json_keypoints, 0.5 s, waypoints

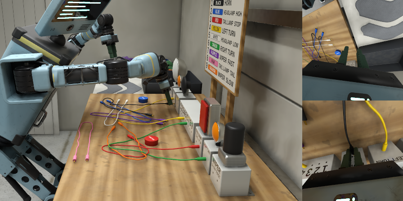R 665 34 48, 34 0 -94, 1 100 1, 10. L 369 391 217, 22 -14 -97, 51 86 -1, 26. Base. Camera 454 -1464 519, 7 95 -30, 100 -7 3
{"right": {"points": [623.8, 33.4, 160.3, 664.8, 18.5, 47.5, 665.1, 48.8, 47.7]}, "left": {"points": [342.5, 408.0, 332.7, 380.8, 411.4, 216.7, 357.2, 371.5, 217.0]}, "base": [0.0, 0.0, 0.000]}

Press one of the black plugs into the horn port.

{"right": {"points": [627.1, 26.5, 159.8, 668.0, 16.4, 47.0, 668.6, 36.4, 47.2]}, "left": {"points": [342.4, 408.1, 332.8, 380.7, 411.5, 216.8, 357.3, 371.5, 217.1]}, "base": [-0.1, 0.0, 0.000]}
